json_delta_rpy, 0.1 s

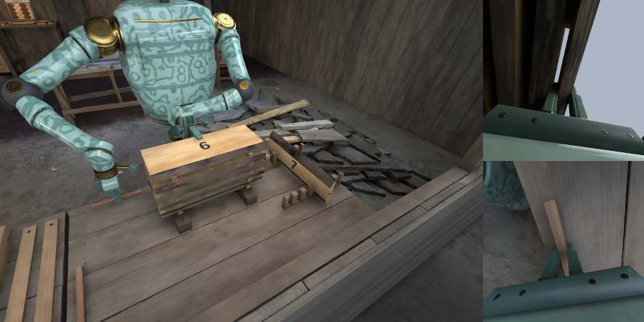R 340 -370 12, 1 -1 -100, 100 -5 1, 15. L 438 -67 229, 100 -1 0, 0 0 100, 20. Base. Camera 1082 -316 671, -66 44 -61, 53 85 3

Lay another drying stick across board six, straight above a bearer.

{"right": {"position": {"x": -0.2, "y": 0.3, "z": 6.9}, "grip": 0.00}, "left": {"position": {"x": 0.1, "y": -0.1, "z": 0.3}, "grip": 0.32}}
